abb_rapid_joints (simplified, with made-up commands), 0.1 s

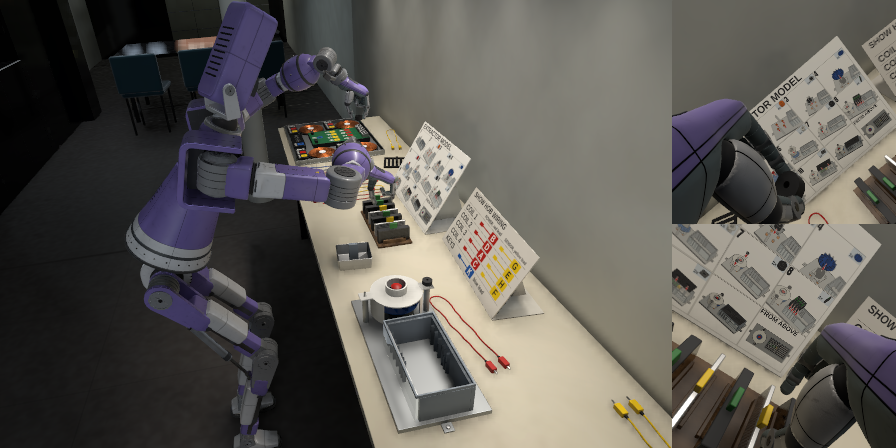R joints 103 6 -88 85 39 -84 82, 562 90 140, 0 -1 -100, 100 -3 0, 24, tips 15 20 124, 15 74 125, 6 44 74, -10 40 66. L joints 121 69 -68 102 81 -80 24, 541 319 368, 1 0 -100, -99 15 -1, 11, tips 16 -28 124, 15 -64 125, 7 -45 63, -10 -43 56. Torso joints 404. Base. Camera 181 -1318 883, 13 86 -49, 98 -19 -6
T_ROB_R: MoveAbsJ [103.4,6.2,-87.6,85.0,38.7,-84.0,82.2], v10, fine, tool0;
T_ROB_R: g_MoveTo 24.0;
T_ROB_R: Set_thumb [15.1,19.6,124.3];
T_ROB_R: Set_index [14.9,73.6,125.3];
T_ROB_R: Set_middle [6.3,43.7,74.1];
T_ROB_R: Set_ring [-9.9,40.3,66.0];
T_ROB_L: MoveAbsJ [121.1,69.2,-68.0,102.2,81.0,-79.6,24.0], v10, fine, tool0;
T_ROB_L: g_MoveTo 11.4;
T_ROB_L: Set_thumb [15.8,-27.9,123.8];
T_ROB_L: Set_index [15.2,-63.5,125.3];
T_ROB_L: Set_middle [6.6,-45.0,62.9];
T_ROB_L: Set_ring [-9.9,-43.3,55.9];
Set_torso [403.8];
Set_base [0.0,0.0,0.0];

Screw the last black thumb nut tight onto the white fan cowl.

T_ROB_R: MoveAbsJ [101.7,2.7,-88.4,80.5,37.1,-82.1,82.0], v200, fine, tool0;
T_ROB_R: g_MoveTo 24.1;
T_ROB_R: Set_thumb [15.3,19.4,124.3];
T_ROB_R: Set_index [14.4,73.6,125.4];
T_ROB_R: Set_middle [6.3,44.2,74.0];
T_ROB_R: Set_ring [-9.9,40.1,66.5];
T_ROB_L: MoveAbsJ [121.0,69.2,-68.0,102.3,81.0,-79.5,24.1], v10, fine, tool0;
T_ROB_L: g_MoveTo 0.0;
T_ROB_L: Set_thumb [17.2,-43.8,119.0];
T_ROB_L: Set_index [18.1,-47.1,119.4];
T_ROB_L: Set_ring [-9.9,-43.4,55.9];
Set_base [0.1,-0.1,0.0];
